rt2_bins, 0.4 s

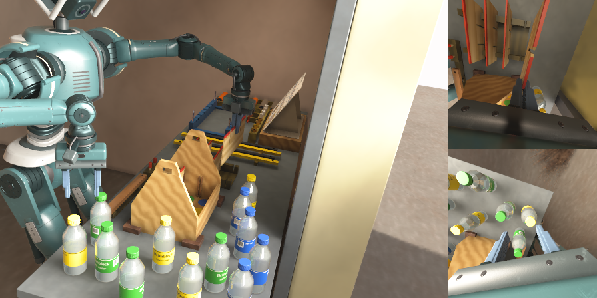R 315 -370 1008, 0 0 -100, -87 -49 0, 56. L 569 235 1014, 0 0 -100, 100 -9 0, 3. Base. Camera 801 -1150 1539, -17 90 -40, 96 24 12

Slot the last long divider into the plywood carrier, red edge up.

0 128 128 128 128 128 128 124 134 65 166 129 128 116 254 128 128 128
